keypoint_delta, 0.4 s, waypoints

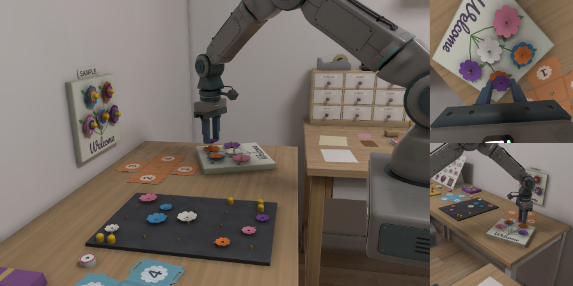R -18 308 1098, 0 100 0, -58 0 -81, 38. Base. Camera 1175, -1 28 96, 100 2 0

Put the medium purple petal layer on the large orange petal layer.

R500505509497500497501500505 B500500500
